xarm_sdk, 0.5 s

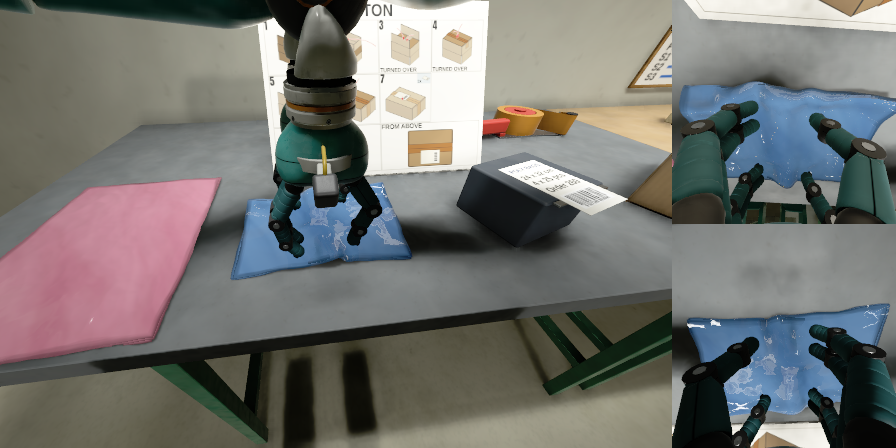R 412 -25 23, 1 0 -100, 0 100 0, 55, tips 0 -37 145, 12 36 147, -12 36 147. L 513 -21 23, 0 2 -100, 1 -100 -2, 56, tips 0 37 145, 12 -36 147, -12 -36 147. Base. Head -7 40. Camera 192 -11 235, 76 -9 -65, -12 -99 0
right.set_servo_cartesian([412.4, -24.5, 23.4, 179.9, 0.3, -179.8])
right.set_gripper_position(374)
right.move_thumb(0.0, -36.8, 145.4)
right.move_index(11.5, 35.7, 146.9)
right.move_middle(-11.5, 36.0, 146.7)
left.set_servo_cartesian([513.2, -21.3, 23.1, -178.8, 0.1, 0.3])
left.set_gripper_position(376)
left.move_thumb(0.0, 37.2, 145.4)
left.move_index(11.5, -35.9, 146.7)
left.move_middle(-11.5, -35.5, 146.7)
base.move(0.0, 0.0, 0.0)
head.move(-7.1, 40.4)

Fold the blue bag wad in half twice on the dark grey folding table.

right.set_servo_cartesian([412.0, -24.9, 14.8, 179.8, 0.3, -179.8])
right.set_gripper_position(376)
right.move_thumb(0.0, -37.0, 145.4)
right.move_index(11.5, 36.4, 147.2)
right.move_middle(-11.5, 36.8, 147.3)
left.set_servo_cartesian([513.2, -21.0, 15.0, -178.8, 0.1, 0.3])
left.set_gripper_position(380)
left.move_thumb(0.0, 37.6, 145.3)
left.move_index(11.5, -36.3, 146.5)
left.move_middle(-11.5, -36.5, 146.5)
head.move(-7.0, 40.3)
